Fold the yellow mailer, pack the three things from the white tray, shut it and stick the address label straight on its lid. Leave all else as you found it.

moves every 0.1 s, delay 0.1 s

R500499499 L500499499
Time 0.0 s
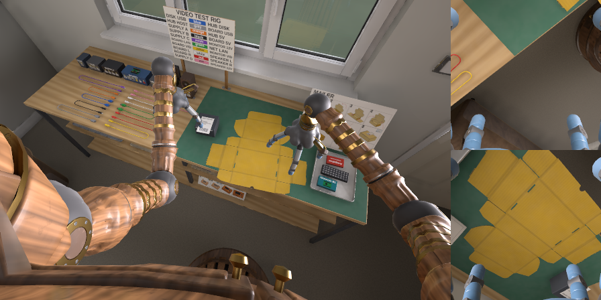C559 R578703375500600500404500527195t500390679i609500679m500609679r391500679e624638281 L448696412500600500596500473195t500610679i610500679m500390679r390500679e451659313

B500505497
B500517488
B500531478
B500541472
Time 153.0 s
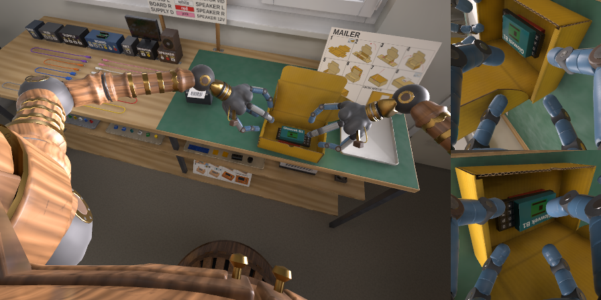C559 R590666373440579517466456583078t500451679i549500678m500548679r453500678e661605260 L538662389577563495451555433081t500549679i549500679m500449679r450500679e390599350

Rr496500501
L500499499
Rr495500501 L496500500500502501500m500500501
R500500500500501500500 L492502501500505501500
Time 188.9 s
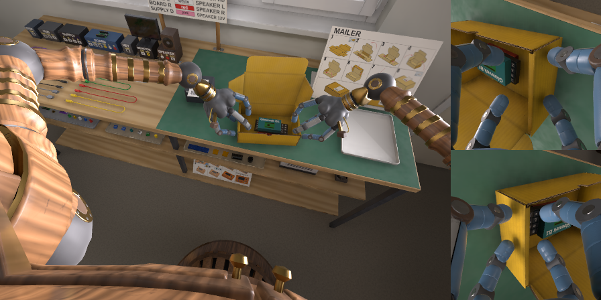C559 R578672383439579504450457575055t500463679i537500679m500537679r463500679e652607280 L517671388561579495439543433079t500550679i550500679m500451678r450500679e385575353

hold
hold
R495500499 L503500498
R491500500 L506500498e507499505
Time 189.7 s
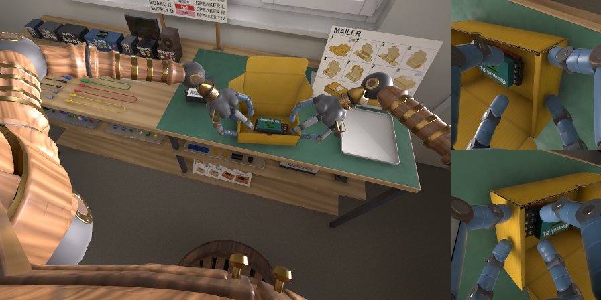C559 R575672383439579505450457575055t500462679i537500679m500537679r461498679e651607281 L519670388561579495439543433080t500551679i550500679m500451678r449503678e387574355

R505500489500503501500e505502489 L514500494500504499500r502496500
R509500485500504501500r504504499e508502483 L519500493500505499500t500498500r503495500
R512500482500505501500e509504478 L522500493500505498500r504494500
R514500481500506501500t500501500r505504498e509505475 L524500492500506498500
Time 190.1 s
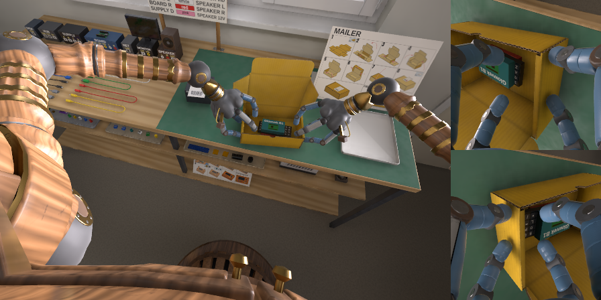C559 R580672378440580508453457577055t500462679i537500679m500537679r460498680e654607275 L524671387560580492435543437081t500551679i550500679m500451678r448503679e391575357

R514500480500506501500r505505498e509505474 L524500491500506498500t500497500r505493500
R513500481500506502500e507506475 L524499491500506498500r505493500
R511499483500505502500r506505498 L522499492500506498500r506493500
R509499485500504501500 L521499493500506498500r506493500
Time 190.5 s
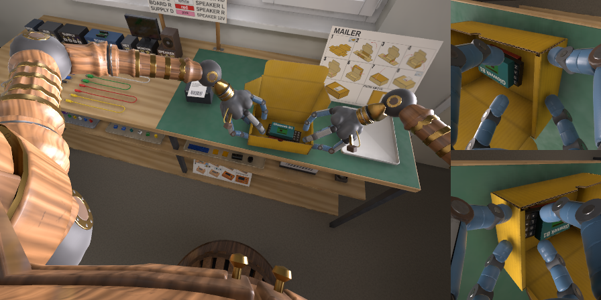C559 R587672371441579514461457581055t500462679i537500679m500537679r460498679e659608262 L532671384559580487430543443080t500550679i550500679m500451678r448502679e397577360

R505500489500503501500r507506498 L516499494r507492499
R501500492500502501500 L512499494500502498500
R498499496r508506498
Lr508492498
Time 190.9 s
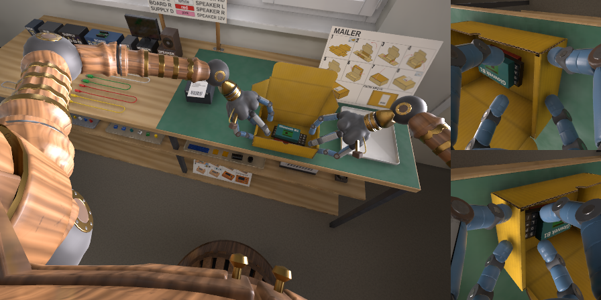C559 R591672367442580516465457583055t500462679i537500679m500537679r461499679e661608255 L536671383558580485427543446079t500550679i550500679m500451678r448502680e402579362

Rr508507497 Lr509491498
Rr509507497
R496499499t500502499 L503499498r509491497
R499499499501499502500 L499499499r510491497
R503497499r509507497 L492497500499500497500t500499499e492507495
R504487496502499505500r509507497 L475490501498500492500r509494497e470515482
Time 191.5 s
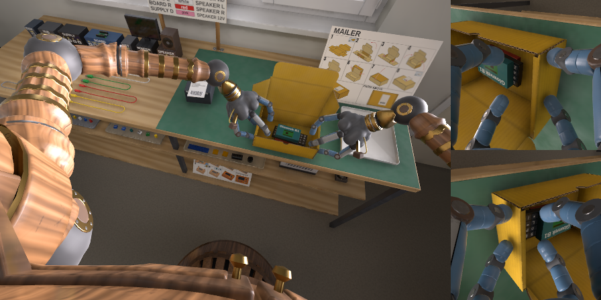C559 R591672366442579516465457583054t500463678i537500679m500537679r462500679e661609254 L536671383559580484427543446078t500548679i550500679m500451678r449498679e401579362

R503476493502499508500t500499501 L459483502498501488500t500501500
R497473495502499508500r503502499e500502494 L449485506498501489500r498504500
R491478501502499507500r498498501e499501502 L449491511497500492500t500502501r494507502
R488491506501500505500r494495502 L457496520498500494500r493507502
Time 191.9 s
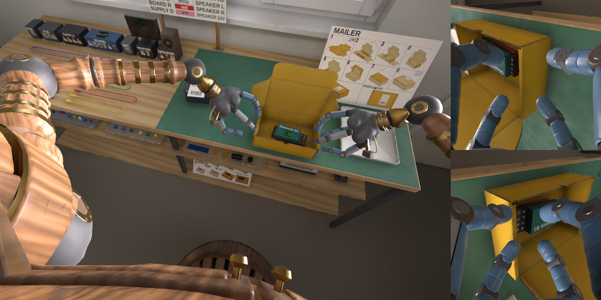C559 R592664365434573518468452582054t500463679i537500679m500537679r470506676e661610250 L521665384568571482433550445078t500549679i550500679m500451678r457493677e384587350

R487503508501500503500r493494502 L468498528498500495500
R492510506 L486499535e509513502
R497514501500500501500 L500499539499500498500e523507516
R500515499 L508500540e530505521
